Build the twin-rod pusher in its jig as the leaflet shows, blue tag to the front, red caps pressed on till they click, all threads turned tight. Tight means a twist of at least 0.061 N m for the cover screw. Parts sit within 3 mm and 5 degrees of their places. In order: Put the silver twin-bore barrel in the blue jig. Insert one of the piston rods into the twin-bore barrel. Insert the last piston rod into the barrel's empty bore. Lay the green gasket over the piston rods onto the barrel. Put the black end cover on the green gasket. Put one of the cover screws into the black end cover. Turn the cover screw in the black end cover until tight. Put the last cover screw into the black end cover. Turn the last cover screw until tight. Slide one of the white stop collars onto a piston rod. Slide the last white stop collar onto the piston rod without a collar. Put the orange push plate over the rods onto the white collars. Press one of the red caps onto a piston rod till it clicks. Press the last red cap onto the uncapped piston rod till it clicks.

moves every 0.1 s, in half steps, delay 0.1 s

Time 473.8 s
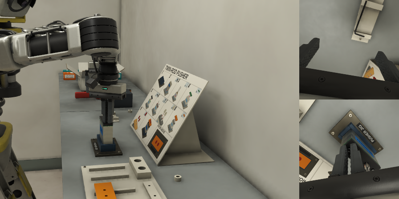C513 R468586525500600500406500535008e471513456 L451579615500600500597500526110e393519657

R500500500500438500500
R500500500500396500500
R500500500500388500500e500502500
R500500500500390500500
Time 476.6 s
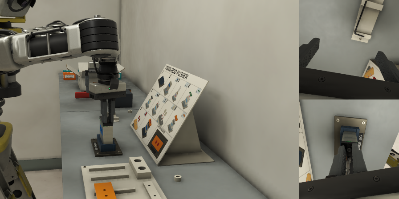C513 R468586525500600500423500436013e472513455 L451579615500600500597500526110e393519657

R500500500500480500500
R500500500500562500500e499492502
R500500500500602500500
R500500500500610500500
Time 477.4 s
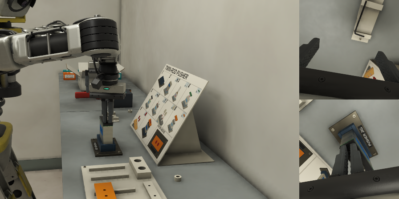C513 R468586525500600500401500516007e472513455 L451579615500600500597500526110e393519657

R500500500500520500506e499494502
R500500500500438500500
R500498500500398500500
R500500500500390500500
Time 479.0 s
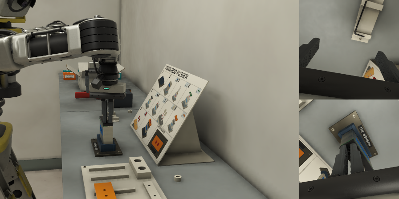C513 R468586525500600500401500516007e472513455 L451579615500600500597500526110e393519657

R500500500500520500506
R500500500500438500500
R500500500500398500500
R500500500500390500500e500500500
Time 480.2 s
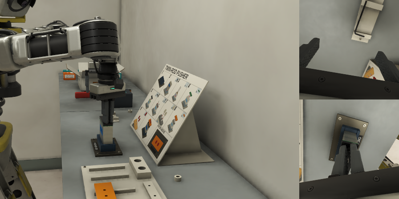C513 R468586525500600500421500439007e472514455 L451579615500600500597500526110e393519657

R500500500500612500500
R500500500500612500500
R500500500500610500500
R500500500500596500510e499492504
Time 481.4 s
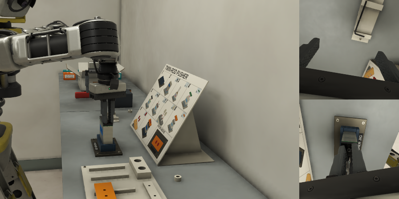C513 R468586525500600500423500436012e472514455 L451579615500600500597500526110e393519657

R500500500500480500500
R500500500500562500500
R500500500500604500500
R500500500500610500500e499492504
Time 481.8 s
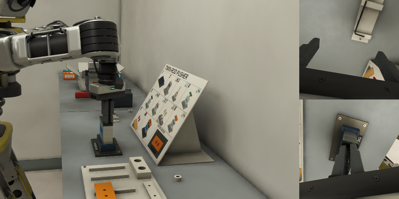C513 R468586525500600500421500439007e472514455 L451579615500600500597500526110e393519657

R500500500500610500500
R500500500500610500500
R500500500500612500500
R500500500500596500510e499490502
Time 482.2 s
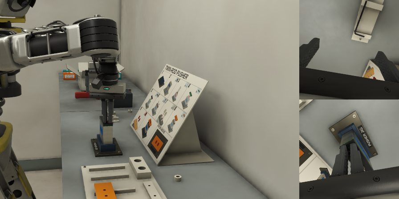C513 R468586525500600500401500516007e472513455 L451579615500600500597500526110e393519657

R500500500500520500506
R500500500500438500500
R500500500500398500500
R500500500500390500500
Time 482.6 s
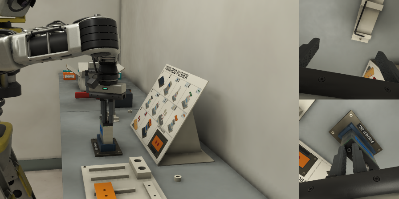C513 R468586525500600500401500513013e471513455 L451579615500600500597500526110e393519657

R500500500500388500500e500502500
R500500500500388500500
R500500500500390500500
R500500500500398500500
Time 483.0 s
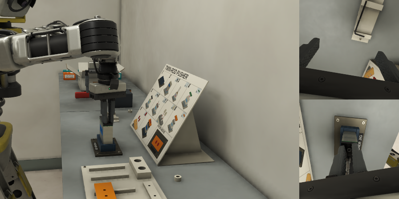C513 R468586525500600500423500436013e472514455 L451579615500600500597500526110e393519657

R500500500500434500500
hold
hold
R500500500500500500500
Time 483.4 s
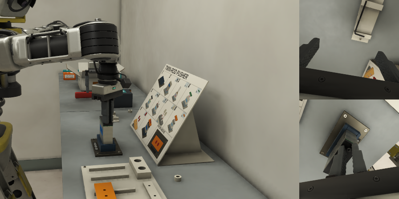C513 R468586525500600500453500412013e472515455 L451579615500600500597500526110e393519657

hold
R500500500500508500487
R500500500500546500500e499490504
R500500500500586500500
R500500500500606500500
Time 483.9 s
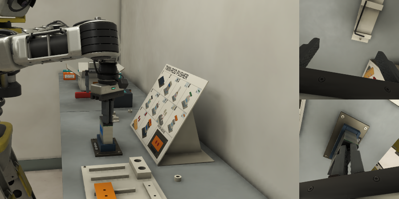C513 R468586525500600500434500425007e472514455 L451579615500600500597500526110e393519657

R500500500500610500500
R500500500500612500500e499492502
R500500500500612500500
R500500500500610500500
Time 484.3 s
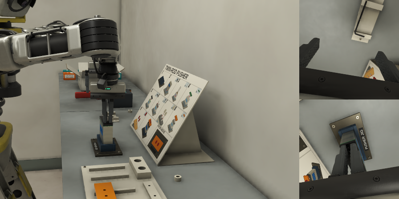C513 R468586525500600500400500496007e472513455 L451579615500600500597500526110e393519657

R500500500500594500510
R500500500500520500505e500496500
R500500500500438500500
R500500500500398500500
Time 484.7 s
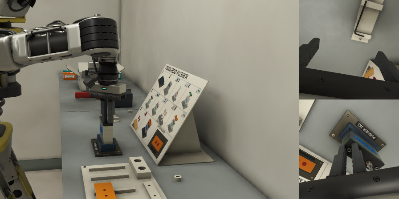C513 R468586525500600500405500532012e471513456 L451579615500600500597500526110e393519657

R500500500500390500500e500504500
R500500500500390500500
R500500500500388500500
R501500498500388500500
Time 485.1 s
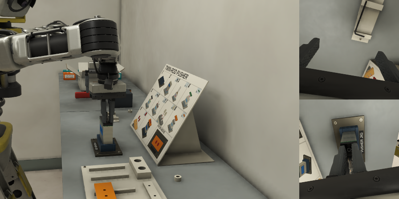C513 R468586526500600500411500454012e472514455 L451579615500600500597500526110e393519657

R500500500500404500488e500500500
R500500500500480500500
R500500500500562500500
R500500500500604500500
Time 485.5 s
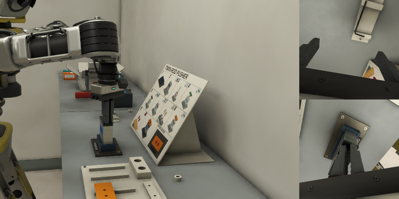C513 R468586525500600500434500424007e472514455 L451579615500600500597500526110e393519657

R500500500500612500500e499490504
R500500500500610500500
R500500500500610500500
R500500500500610500500
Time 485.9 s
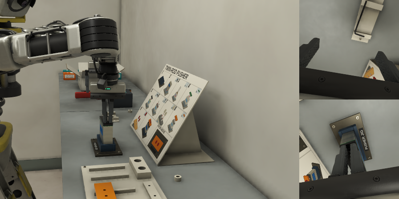C513 R468586525500600500400500496007e471513455 L451579615500600500597500526110e393519657

R500500500500596500510
R500500500500520500505e499494504
R500500500500438500500
R500498500500398500500
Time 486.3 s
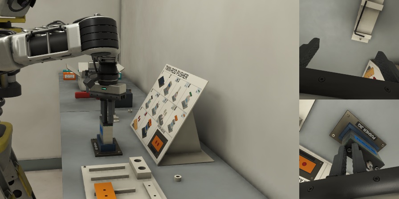C513 R468586525500600500405500532012e471512456 L451579615500600500597500526110e393519657

R500500500500390500500
R500500500500388500500e500502500
R500500500500388500500
R500500500500390500500
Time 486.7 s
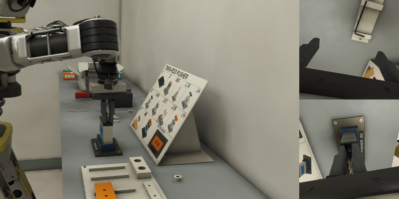C513 R468586525500600500412500453012e472514455 L451579615500600500597500526110e393519657

R500502500500406500488
R500500500500480500500
R500500500500562500500e499490504
R500500500500602500500
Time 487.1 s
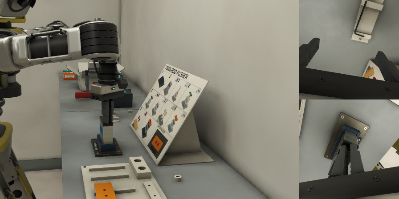C513 R468586525500600500434500425007e472515455 L451579615500600500597500526110e393519657

R500500500500610500500
R500500500500612500500
R500498500500612500500
R500498500500610500500e499490504
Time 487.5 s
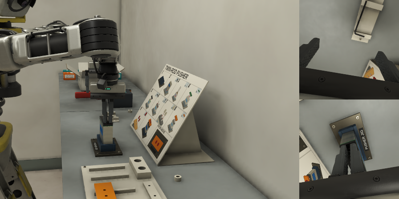C513 R468586525500600500400500496007e472514455 L451579615500600500597500526110e393519657

R500498500500596500510
R500498500500520500506
R500498500500438500500
R500500500500396500500
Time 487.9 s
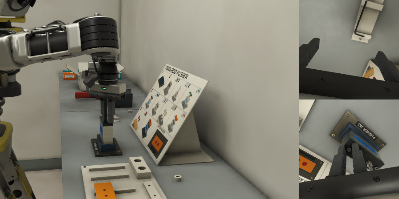C513 R468586525500600500405500533013e471512456 L451579615500600500597500526110e393519657

R500502500500388500500e500502500
R500502500500390500500
R500500500500390500500
R500500500500390500500
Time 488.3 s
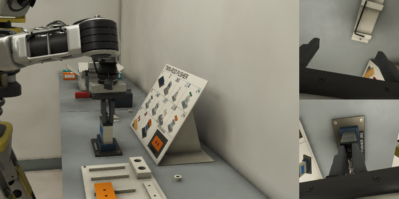C513 R468586525500600500411500454013e472513455 L451579615500600500597500526110e393519657

R500500500500404500487
R500500500500480500500e499494504
R500500500500562500500
R500500500500602500500
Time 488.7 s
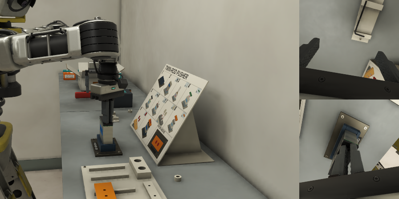C513 R468586525500600500434500425007e472514455 L451579615500600500597500526110e393519657

R500500500500610500500
R500500500500612500500
R500500500500612500500e499490504
R500500500500610500500
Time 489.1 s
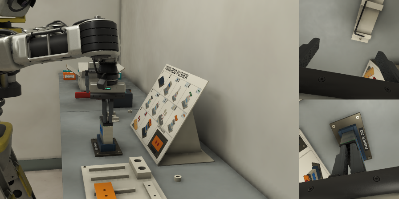C513 R468586525500600500400500496007e472514455 L451579615500600500597500526110e393519657

R500500500500596500510
R500500500500520500506
R500500500500438500500
R500500500500396500500e500502500
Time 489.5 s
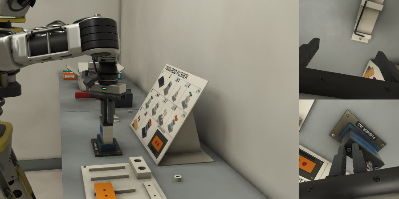C513 R468586525500600500405500532013e472513455 L451579615500600500597500526110e393519657

R500500500500390500500
R500500500500390500500
R500500500500388500500
R501500498498388499500e500500500
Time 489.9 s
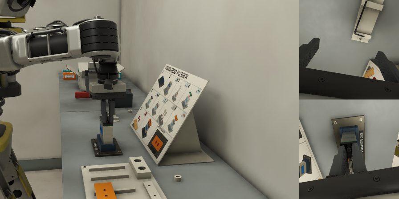C513 R468586525500600500411500454013e472514455 L451579615500600500597500526110e393519657

R500500500500404500487
R500500500500480500500
R500500500500562500500
R500500500500604500500
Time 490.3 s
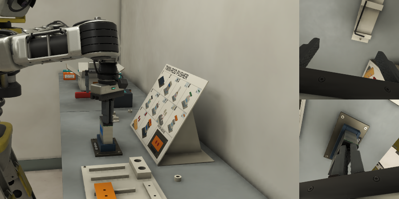C513 R468586525500600500434500425007e472514455 L451579615500600500597500526110e393519657

R500500500500612500500e499488502
R500500500500610500500
R500500500500610500500
R500500500500612500500
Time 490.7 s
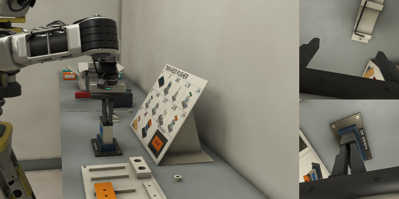C513 R468586525500600500400500496007e472513455 L451579615500600500597500526110e393519657

R500500500500596500510
R500500500500520500505e500498500
R500500500500438500500
R500500500500396500500
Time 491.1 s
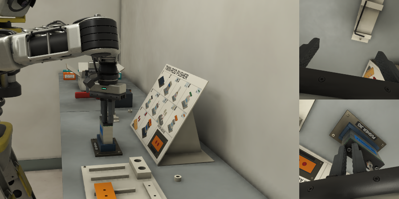C513 R468586525500600500405500533012e472513456 L451579615500600500597500526110e393519657

R500500500500388500500e500502500
R500500500500390500500
R500500500500390500500
R500500500500390500500
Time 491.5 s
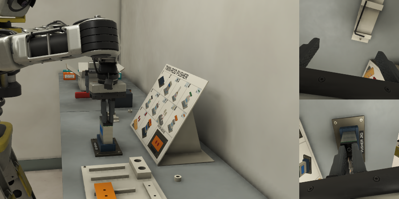C513 R468586526500600500411500454012e472514455 L451579615500600500597500526110e393519657

R500500500500396500500e500502500
R500500500500434500500
R500500500500476500500
hold
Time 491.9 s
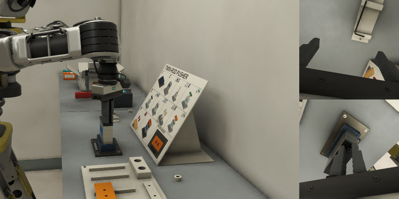C513 R468586525500600500453500412012e472515455 L451579615500600500597500526110e393519657

hold
R500500500500546500488
R500500500500592500500
R500500500500610500500e499490504
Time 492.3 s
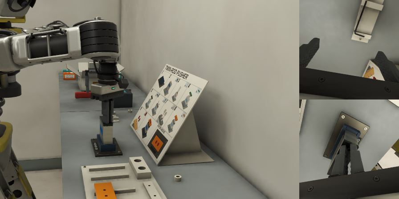C513 R468586525500600500435500424007e472515455 L451579615500600500597500526110e393519657

R500500500500610500500
R500500500500610500500
R500500500500610500500
R500500500500610500500
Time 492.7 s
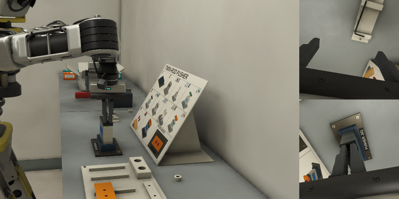C513 R468586525500600500400500496007e472513455 L451579615500600500597500526110e393519657

R500500500500596500510e499492502
R500500500500520500506
R500500500500438500500
R500500500500398500500
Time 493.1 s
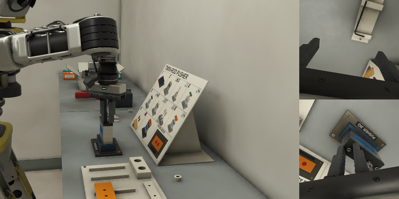C513 R468586525500600500405500532013e471513456 L451579615500600500597500526110e393519657

R500500500500390500500e500500500
R500500500500388500500
R500500500500388500500
R500500500500390500500
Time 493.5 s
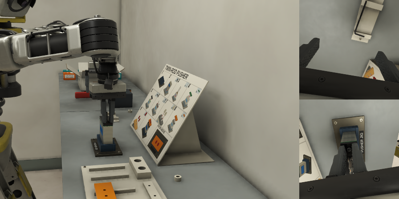C513 R468586525500600500412500453013e472513455 L451579615500600500597500526110e393519657

R500500500500404500487
R500500500500480500500e500498500
R500500500500562500500
R500500500500604500500
